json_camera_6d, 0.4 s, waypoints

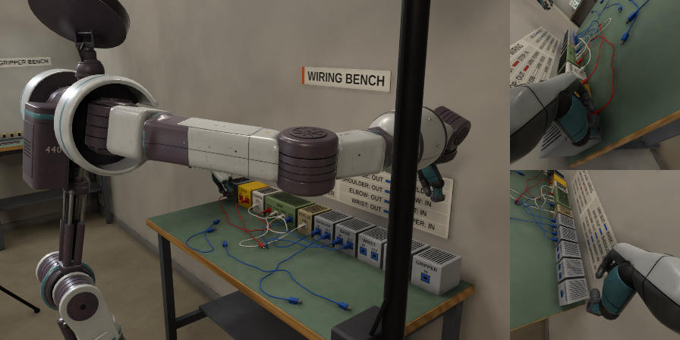R 496 79 1303, 22 94 25, 4 -27 96, 14, tips 24 34 133, 26 83 136, 9 55 93. L -128 122 2201, 25 87 43, -65 -18 74, 0, tips 24 -44 134, 27 -70 135, 9 -56 79. Base. Camera 739, -2 -96 -27
{"right": {"position": [0.496, 0.079, 1.303], "rotation": [-0.976, 0.198, 0.095, 0.039, -0.268, 0.963], "gripper": 0.014, "thumb": [0.024, 0.034, 0.133], "index": [0.026, 0.083, 0.136], "middle": [0.009, 0.055, 0.093]}, "left": {"position": [-0.128, 0.122, 2.201], "rotation": [-0.721, 0.463, -0.516, -0.646, -0.181, 0.741], "gripper": 0.000, "thumb": [0.024, -0.044, 0.134], "index": [0.027, -0.070, 0.135], "middle": [0.009, -0.056, 0.079]}, "base": [0.000, 0.000, 0.000]}

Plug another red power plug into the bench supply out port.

{"right": {"position": [0.496, 0.079, 1.303], "rotation": [-0.976, 0.198, 0.095, 0.039, -0.268, 0.963], "gripper": 0.014, "thumb": [0.024, 0.033, 0.133], "index": [0.025, 0.082, 0.135], "middle": [0.009, 0.055, 0.093]}, "left": {"position": [-0.124, 0.117, 2.204], "rotation": [-0.739, 0.496, -0.456, -0.604, -0.188, 0.774], "gripper": 0.000, "thumb": [0.027, -0.066, 0.122], "index": [0.032, -0.048, 0.120], "middle": [0.009, -0.055, 0.079]}, "base": [0.000, 0.000, 0.000]}
